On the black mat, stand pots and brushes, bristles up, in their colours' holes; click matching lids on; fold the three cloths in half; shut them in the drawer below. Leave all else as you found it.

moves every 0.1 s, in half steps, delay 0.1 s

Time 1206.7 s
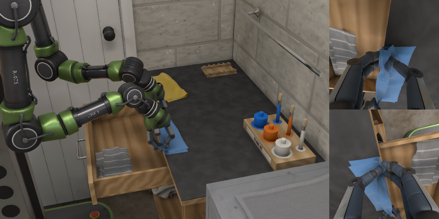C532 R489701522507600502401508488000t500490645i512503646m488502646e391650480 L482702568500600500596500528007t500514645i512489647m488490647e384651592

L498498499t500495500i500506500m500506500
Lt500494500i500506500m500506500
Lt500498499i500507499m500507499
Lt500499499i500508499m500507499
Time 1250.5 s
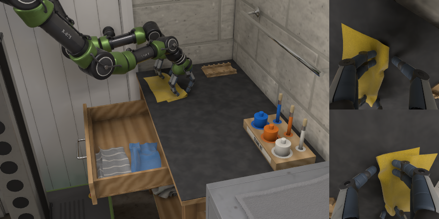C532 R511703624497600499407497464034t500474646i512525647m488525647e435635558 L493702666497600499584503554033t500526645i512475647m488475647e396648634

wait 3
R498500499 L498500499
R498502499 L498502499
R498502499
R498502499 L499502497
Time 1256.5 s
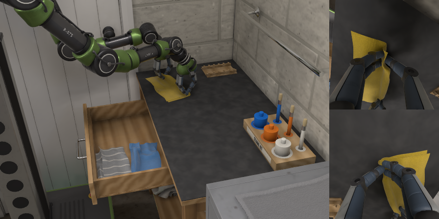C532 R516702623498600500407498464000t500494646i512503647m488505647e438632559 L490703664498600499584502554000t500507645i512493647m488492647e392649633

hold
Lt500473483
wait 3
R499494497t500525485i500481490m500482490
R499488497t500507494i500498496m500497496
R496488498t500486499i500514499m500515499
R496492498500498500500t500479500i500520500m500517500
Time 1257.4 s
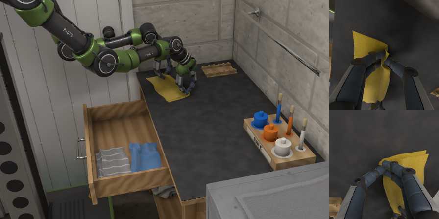C532 R516702623498600499407498465000t500494645i512504647m488505646e438633559 L490703664498600499584502554000t500506645i512494646m488492647e392649633

R494496500t500475501i500524501m500524501
R494496500t500486501i500515501m500514501
R494496500501498503500t500495500i500507500
R493498497i500501500m500501500
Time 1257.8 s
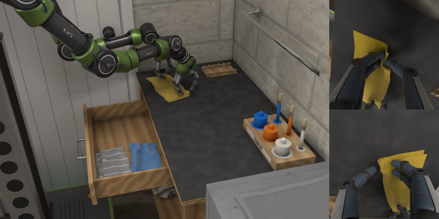C532 R515701623498600499407498464037t500472645i512526646m488526646e437633558 L490703664498600499584502554000t500506645i512494646m488492647e392649633

R493500497499498502500t500501500
R493502497500498500500 Lm500523488
R494502500500498500500
R494504500500498500500
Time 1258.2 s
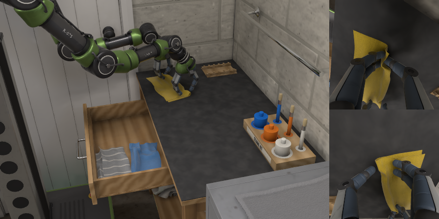C532 R514701623497600499407497463038t500472645i512527646m488527646e437633558 L490703664498600499584502554000t500506645i512494646m488492647e392649633

R494502500
R494502498500498500500
hold
hold
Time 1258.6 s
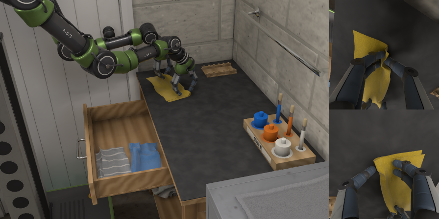C532 R513702623497600499408497462038t500472645i512527646m488527646e436634558 L490703664498600499584502554000t500506645i512494646m488492647e392649633

hold
R498498499
R500500504
R501504507
R501506507
R499508502
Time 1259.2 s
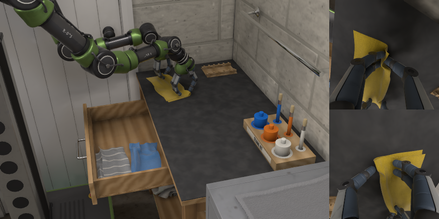C532 R513702624497600499408497461038t500472645i512527646m488527646e437633558 L490703664498600499584502554000t500506645i512494646m488492647e392649633

hold
hold
R498500499
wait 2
Rt500504500i500495500m500496500
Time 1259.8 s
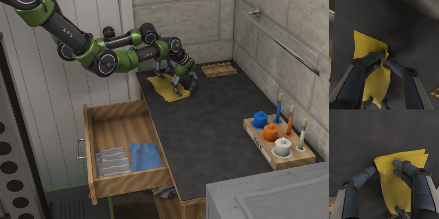C532 R514703624497600499408497461038t500472645i512527646m488527646e437633559 L490703664498600499584502554000t500506645i512494646m488492647e392649633

R496500498
R494500498t500504500m500496500
R493500495t500504500i500495500m500496500
R493500495t500504500i500495500m500496500
R493500497t500504500i500495500m500496500
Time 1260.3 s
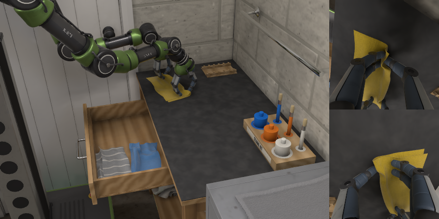C532 R513703624497600499408497461028t500477645i512523646m488522646e436633558 L490703664498600499584502554000t500506645i512494646m488492647e392649633

R493502497t500504500i500495500m500496500
Rt500504500i500495500m500496500
R495500496t500504500i500495500m500496500
R495500496t500504500i500495500m500496500
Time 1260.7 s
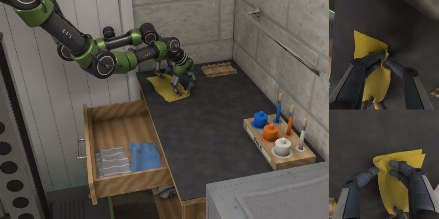C532 R512703624497600499408497461020t500481645i512519646m488518646e436634558 L490703664498600499584502554000t500506645i512494646m488492647e392649633

R495500496t500504500i500495500m500496500
R494500498t500504500i500495500m500496500
R494502498t500504500i500495500m500496500
Rt500505500i500495500m500496500
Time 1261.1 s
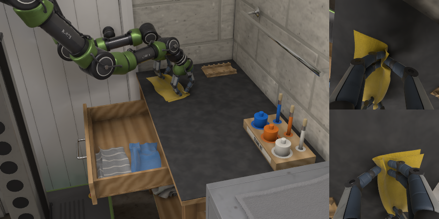C532 R511703623497600499408497461011t500486645i512515647m488513646e435635557 L490703664498600499584502554000t500506645i512494646m488492647e392649633

R497500497t500505500i500494500m500496500
Rt500505500i500494500m500496500
R497502497t500505500i500494500m500495500
Rt500506500i500494500m500495500
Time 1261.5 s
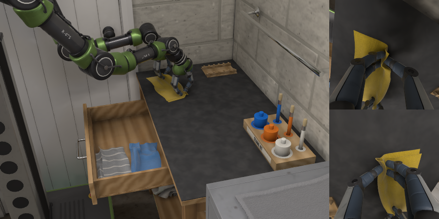C532 R511703623497600499408497461004t500489646i512511647m488510647e435635557 L490703664498600499584502554000t500506645i512494646m488492647e392649633

Ri500498499m500494500
R499502497t500502499m500493499
Rm500492499
Rt500510496i500492497m500493497
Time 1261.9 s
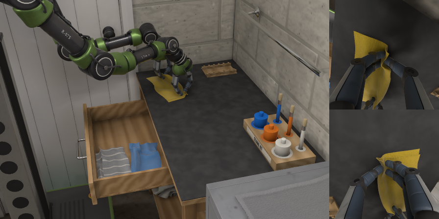C532 R511703623497600499408497461002t500489647i512511647m488508648e435635557 L490703664498600499584502554000t500506645i512494646m488492647e392649633

Rt500520490i500484493m500486492
Rt500529483i500477489m500479488
Rt500531481i500476488m500476487
hold
